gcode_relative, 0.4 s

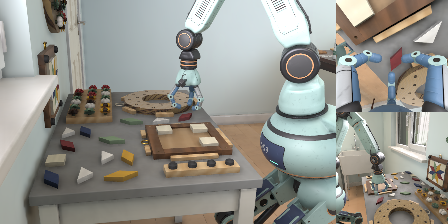R 267 -204 53, 0 1 -100, 46 -89 -1, 47, tips 0 -32 134, 27 16 133, -27 15 132. Base. Camera 667 945 443, -26 -91 -32, -96 27 1

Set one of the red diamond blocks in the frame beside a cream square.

G91 G1 X0.6 Y-18.8 Z-11.7 A0.3 B0.0 C3.1 S47.2
